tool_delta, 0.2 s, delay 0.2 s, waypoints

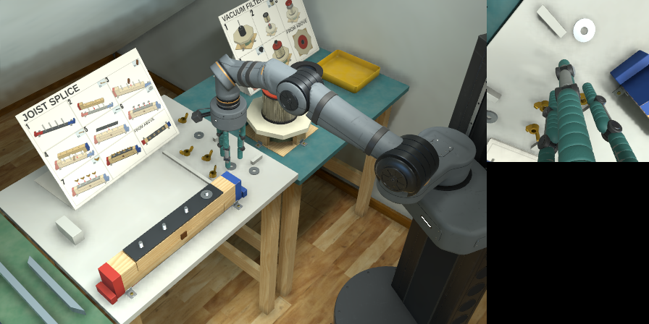R -47 1062 1146, 0 100 0, 74 0 -67, 44. Base. Camera 1107, -1 69 73, 100 1 0

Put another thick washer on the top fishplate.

R503499503501499499500 B500500500
